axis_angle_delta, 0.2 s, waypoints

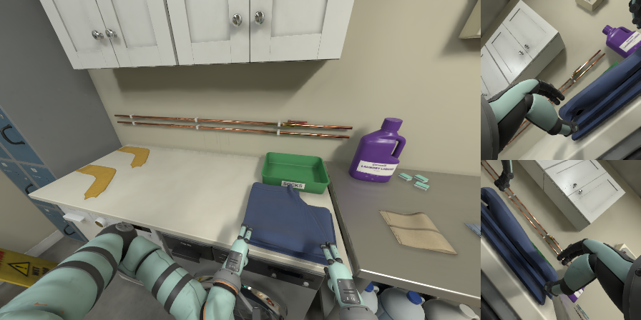R 426 -124 63, 81 7 -59, 57 17 80, 46, tips 12 10 104, 18 69 105, 3 69 105. L 428 90 64, 80 -7 -59, -59 0 -81, 47, tips 13 -9 104, 18 -69 105, 3 -69 105. Base. Head 15 24. Camera 147 24 519, 83 24 -51, 26 -97 -3

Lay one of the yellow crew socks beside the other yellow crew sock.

right position: -1.2 -0.2 0.3; rotation: -0.22 0.97 0.01 0.8; gripper: 4.9; thumb: 0.0 -0.1 0.0; index: 0.0 0.0 0.0; middle: 0.0 0.1 0.0
left position: -1.2 0.3 0.3; rotation: -0.16 0.99 0.04 0.5; gripper: 4.8; thumb: 0.0 0.0 0.0; index: 0.0 -0.1 0.0; middle: 0.0 -0.1 0.0
base: 0.0 0.0 0.0
head: 0.0 0.1
